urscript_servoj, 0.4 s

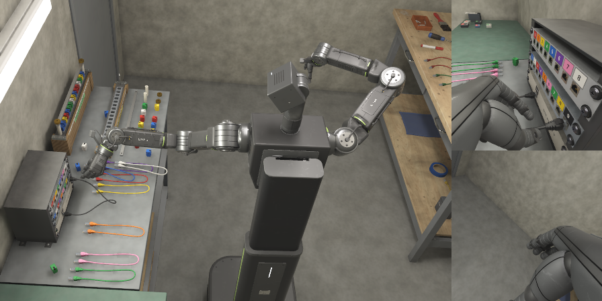R joints 127 44 -112 108 82 -69 65, 545 -159 353, 0 0 -100, 100 0 0, 81, tips 13 -10 103, 18 89 104, 3 90 105, -11 90 102, -24 88 86. L joints 40 23 89 85 -76 -64 102, 109 767 126, -2 68 -73, 100 6 3, 7, tips 12 -26 105, 13 -52 106, 6 -38 55, -8 -36 49, -18 -34 44. Torso joints 813. Base. Camera -1159 343 1588, 70 -7 -71, -2 -100 8
servoj([2.2080, 0.7735, -1.9619, 1.8859, 1.4348, -1.1977, 1.1400]) # right
rq_move(0) # right
set_thumb([0.013, -0.010, 0.103]) # right
set_index([0.018, 0.089, 0.104]) # right
set_middle([0.003, 0.090, 0.105]) # right
set_ring([-0.011, 0.090, 0.102]) # right
set_little([-0.024, 0.088, 0.086]) # right
servoj([0.6987, 0.4058, 1.5448, 1.4899, -1.3200, -1.1185, 1.7723]) # left
rq_move(234) # left
set_thumb([0.012, -0.026, 0.105]) # left
set_index([0.013, -0.052, 0.106]) # left
set_middle([0.006, -0.038, 0.055]) # left
set_ring([-0.008, -0.036, 0.049]) # left
set_little([-0.018, -0.034, 0.044]) # left
set_torso([0.813])
set_base([0.000, 0.000, 0.0000])

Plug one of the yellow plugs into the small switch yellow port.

servoj([2.2087, 0.7734, -1.9615, 1.8872, 1.4348, -1.1981, 1.1415]) # right
servoj([0.6330, 0.1444, 1.5892, 1.6772, -1.2948, -1.0532, 1.8224]) # left
rq_move(238) # left
set_index([0.014, -0.052, 0.106]) # left
set_middle([0.006, -0.037, 0.061]) # left
set_ring([-0.008, -0.034, 0.054]) # left
set_little([-0.017, -0.033, 0.049]) # left
set_base([0.000, 0.000, -0.0002])
